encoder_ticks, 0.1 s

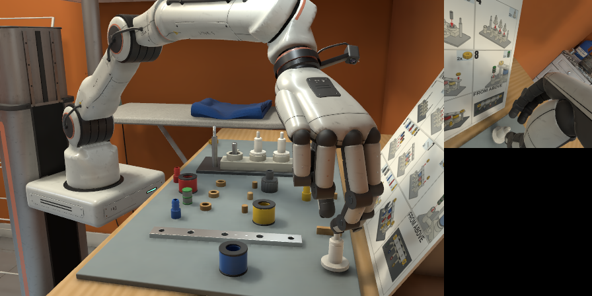R joints 17 44 48 -37 63 17, 836 -277 96, 3 -2 -100, 72 -69 3, 26, tips 21 43 177, 34 90 179, 9 90 178, -14 57 94, -31 56 85. Torso joints 368. Base. Camera 957 -792 320, -48 84 -26, 87 50 -1
2237,2546,2595,1623,2768,2243,26,21,43,177,34,90,179,9,90,178,-14,57,94,-31,56,85,368,0,0,2048

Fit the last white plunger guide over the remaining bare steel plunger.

2233,2551,2633,1616,2723,2281,26,21,43,177,34,90,179,9,90,178,-14,57,94,-30,56,85,368,0,0,2048
